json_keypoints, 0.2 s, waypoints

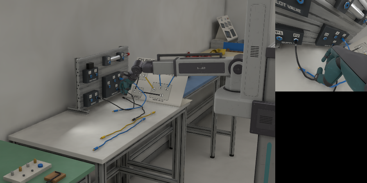R 745 69 105, 12 15 -98, 77 -64 0, 7, tips 17 30 104, 18 66 105, 6 36 87, -9 32 78, -18 32 70. Base. Camera -457 2199 809, 44 -86 -27, -89 -46 0
{"arm": {"points": [730.1, 50.9, 222.9, 734.8, 77.9, 105.3, 755.4, 60.8, 105.2], "thumb": [17.2, 29.6, 103.8], "index": [17.9, 66.4, 104.6], "middle": [6.1, 36.4, 86.9], "ring": [-8.6, 31.6, 77.9], "little": [-18.3, 31.9, 70.3]}, "base": [0.0, 0.0, 0.000]}

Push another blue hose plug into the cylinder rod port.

{"arm": {"points": [725.8, 64.6, 211.8, 729.9, 92.3, 94.3, 751.6, 76.1, 94.4], "thumb": [17.2, 29.8, 103.8], "index": [18.3, 67.0, 104.7], "middle": [6.0, 36.5, 87.0], "ring": [-8.7, 31.6, 77.7], "little": [-18.2, 32.8, 70.1]}, "base": [-0.1, -0.2, 0.000]}
